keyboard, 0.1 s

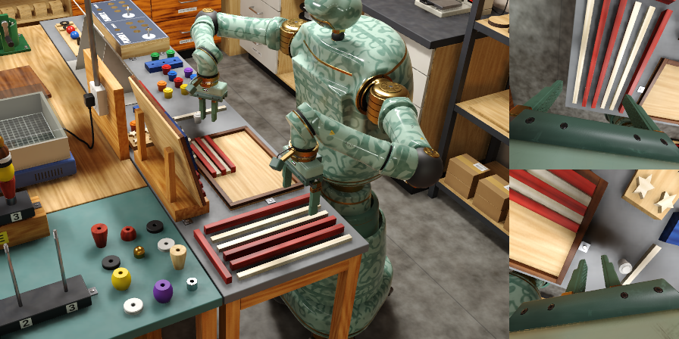R -113 1039 1779, 1 100 0, -93 1 36, 27. L 140 944 1245, 1 100 1, -47 -1 88, 110. Base. Camera 1101, 2 57 82, 100 -3 0

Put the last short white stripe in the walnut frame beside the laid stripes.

R> a3 w12 e4
